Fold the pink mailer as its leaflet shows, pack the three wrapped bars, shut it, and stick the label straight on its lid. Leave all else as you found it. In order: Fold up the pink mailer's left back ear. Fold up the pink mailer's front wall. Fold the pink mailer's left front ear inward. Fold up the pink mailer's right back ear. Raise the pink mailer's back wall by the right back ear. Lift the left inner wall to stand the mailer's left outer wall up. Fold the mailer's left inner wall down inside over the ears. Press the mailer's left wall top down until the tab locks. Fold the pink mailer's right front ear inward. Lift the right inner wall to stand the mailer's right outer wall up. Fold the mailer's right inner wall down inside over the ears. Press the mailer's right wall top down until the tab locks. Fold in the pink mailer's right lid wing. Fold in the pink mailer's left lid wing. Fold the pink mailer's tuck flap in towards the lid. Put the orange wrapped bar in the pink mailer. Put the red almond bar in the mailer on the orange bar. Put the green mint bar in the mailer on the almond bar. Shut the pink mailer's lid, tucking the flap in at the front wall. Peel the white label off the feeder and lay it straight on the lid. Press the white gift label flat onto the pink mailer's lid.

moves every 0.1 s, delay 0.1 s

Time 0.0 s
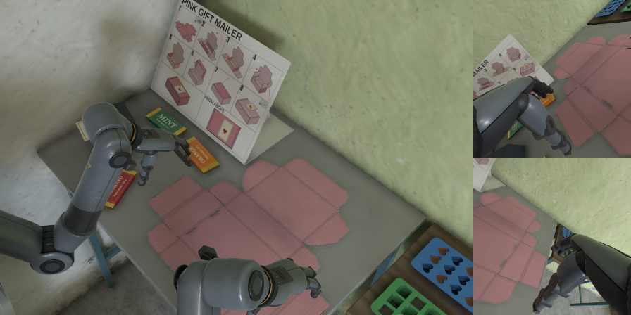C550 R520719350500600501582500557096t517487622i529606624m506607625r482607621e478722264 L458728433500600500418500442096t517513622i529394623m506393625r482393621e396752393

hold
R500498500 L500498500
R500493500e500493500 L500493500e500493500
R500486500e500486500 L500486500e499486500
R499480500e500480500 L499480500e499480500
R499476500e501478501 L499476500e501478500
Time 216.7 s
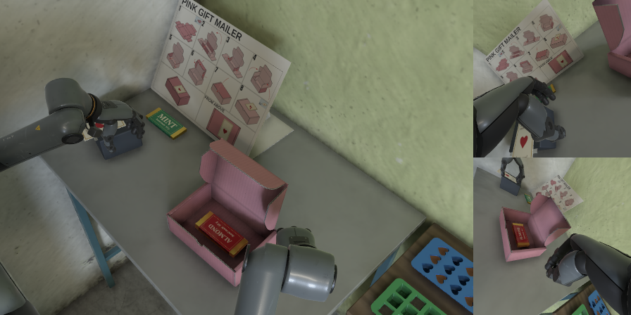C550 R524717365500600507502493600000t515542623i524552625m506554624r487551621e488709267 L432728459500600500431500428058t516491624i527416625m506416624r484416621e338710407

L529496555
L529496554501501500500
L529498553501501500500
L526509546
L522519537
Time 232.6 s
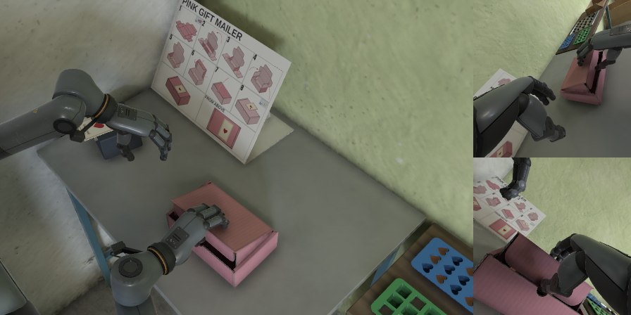C550 R484734397545574549551433555042t517518623i526577625m506577625r485575621e483715276 L449717435509600501401509491058t516491624i527416625m506416625r484416621e341706414

R499499499495501505500
R498497498491500509500i500498500
R497497496489500511500t500502500
R496499495488500511500t500503500e502500506
R495502496489500511500e502500507
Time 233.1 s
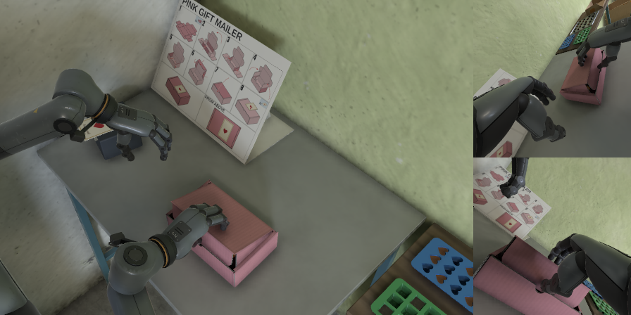C550 R483734395534587536560451563042t517519624i526577625m506577625r485574621e483716278 L449717435509600501401509491058t516491624i527416625m506416625r484416621e341706414

R496505496490500510500
R496509497491500508500t500498500i500499500r500502500
R497510497492500507500
R498511497494500505500m500497500
R499511498496500504500
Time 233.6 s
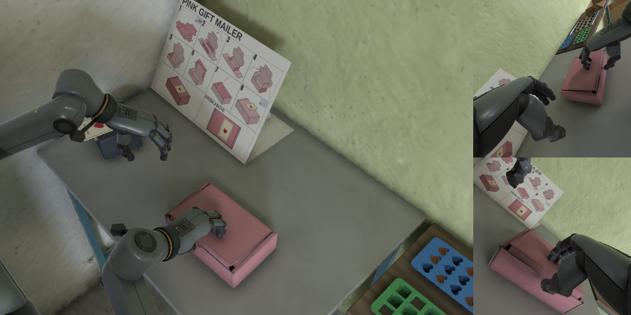C550 R480738393521595523565469569042t517518624i526576625m506578625r485576621e483716280 L449717435509600501401509491058t516491624i527416625m506416625r484416621e341706414

R499510499m500496499
R500509499
hold
Rm500497500
R500504500
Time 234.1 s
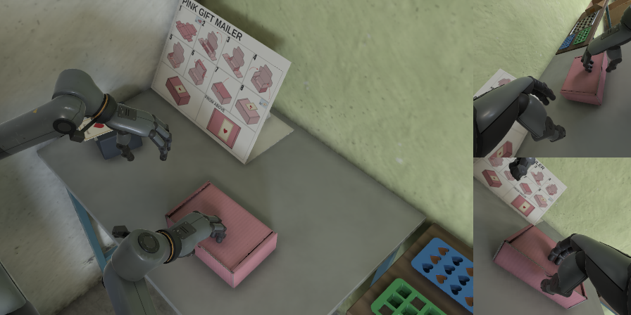C550 R480741393519596521565472570042t517518624i526576625m506577624r485576621e482717280 L449716434509600501401509491058t516491624i527416625m506416625r484416621e341706414

Rm500496500
hold
Le508511492
Le517521483
Le522524479
Rm500496500 Le523522478
Le524520478
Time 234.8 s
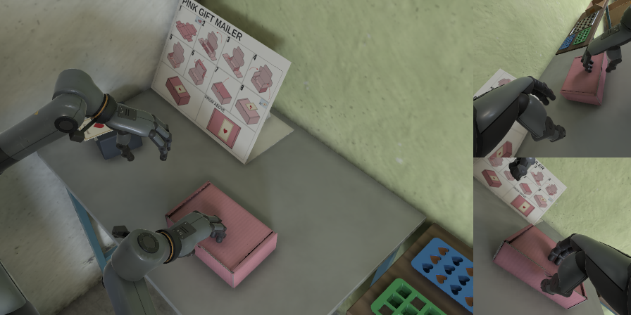C550 R480741393519596521565471570041t517518624i526576625m506576624r485576621e482717280 L449716435509600501401509491058t516491624i527416625m506416625r484416621e349716406

Le525518478
Le520513484
Ri500501499 L501500500
hold
Rm500495500
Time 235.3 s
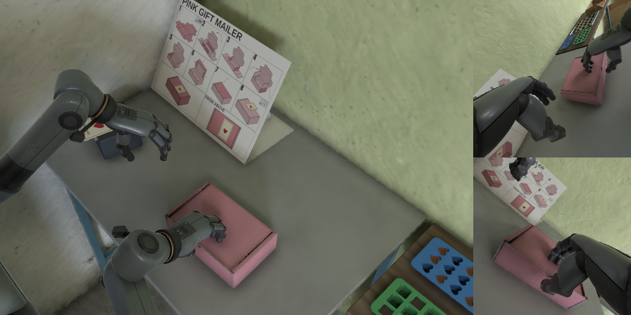C550 R480741393519596521565471570041t517518624i526576624m506576624r485576621e482717280 L449716434509600501401509491058t516491624i527416625m506416625r484416621e357721400

Ri500500501
hold
R500498499t500494500i500505500m500502500r499506500 L495500503501499499500t500495500i500504500m500506500r501506500
R500487499t500488500i501511500m500508500r499512500e504497504 L486499508502497497500t500489500i499510500m500511500r501511500
R504473499499497501500t500483500i502516500m500515500r499515500e511492503 L474497515504494494500t500489500i499511500m500512500r501512500
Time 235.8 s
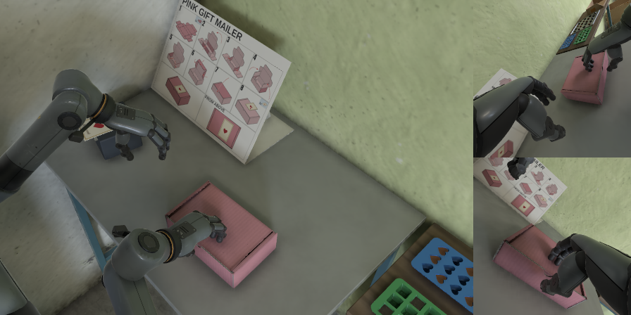C550 R480739393519596520566472570050t517513624i527581625m506578625r484581621e483717281 L446716436511599503401511489049t516486624i527420625m506421625r485421621e354722398

R510462497499492500500t500484500i501515500m500518500r499515500e518486497 L462496521507491491500t500491500i500505500m500505500r500505500
R520467492498485500500t500489500i501510500m500514500r499510500 L455496524508489489500t500497500i500505500m500504500r500504500
R529482489498478501500 L454496525508489489500t500501500i500502500m500501500e473503460
R535494487498473501500 L455497526508489489500t501496499i500506499m500503499e479502460
R537498487498472501500 L456497526508489489500t500498500i500502500m500501500e483500461
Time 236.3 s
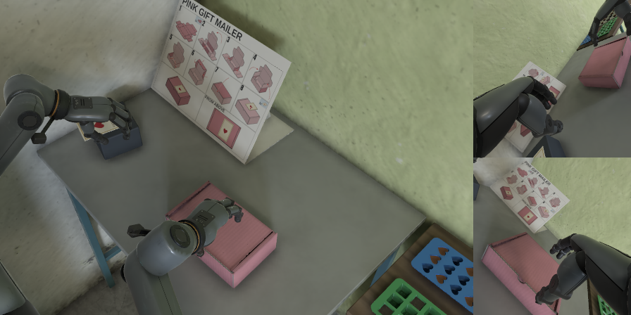C550 R492726389511597522540476588083t517497624i528596625m506597625r483596621e495703269 L424714449527594520409532474034t517479624i526429625m506429625r485429621e340723379

R537498487497472501500 L455497526508489490500t500498500i500501500e487499464
R536498487497472501500 L454497526508489490500i500499500e492499467
R535498488498473501500 L456498526508489490500e493498472
R535498489498476501500 L460499524507489490500e484492478
R535498489498478501500e512465504 L463502521506491491500e483491482
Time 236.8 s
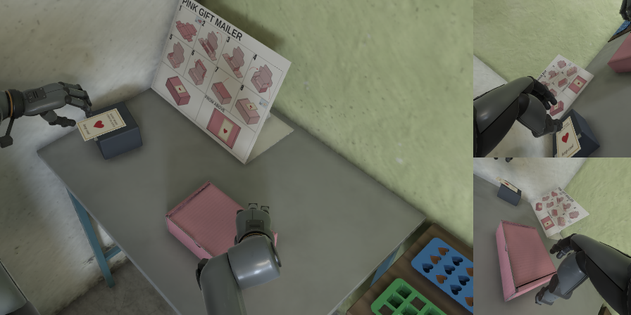C550 R510725382500598520493480598083t517497624i528597625m506597625r483596621e508673260 L401712463539583539423553463031t517477624i526429625m506429625r485429621e333721363

R534497489497476501500e508486509 L469514518505492493500e487492482
R530497489498475501500 L476524514504494494500e486491483
R519497493499482502500 L487521508503496497500e489492489
R508499497499492501500 L496511502
L500504500500500500500
